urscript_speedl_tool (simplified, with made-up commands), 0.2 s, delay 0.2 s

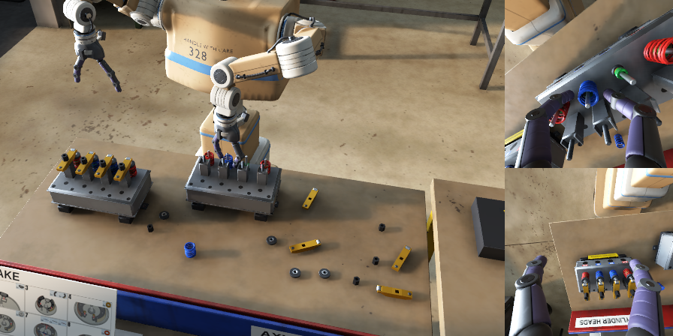R -475 844 1286, 0 100 0, 94 0 -35, 126, tips 0 -74 146, 0 74 147. L -69 1015 1126, 0 100 0, 74 0 -67, 45, tips 0 31 146, 0 -31 146. Base. Camera 1142, 0 68 73, 100 -1 0

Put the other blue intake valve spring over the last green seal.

right: speedl(in_tool([0.000, 0.000, 0.000, 0.00, 0.00, 0.00]), a=5)
right: rq_move(0)
right: set_thumb([0.000, 0.000, 0.000])
right: set_index([0.000, 0.000, 0.000])
left: speedl(in_tool([-0.006, 0.019, -0.121, 0.00, 0.00, 0.00]), a=5)
left: rq_move(163)
left: set_thumb([0.000, 0.000, 0.000])
left: set_index([0.000, 0.000, 0.000])
set_base([0.000, 0.000, 0.00])
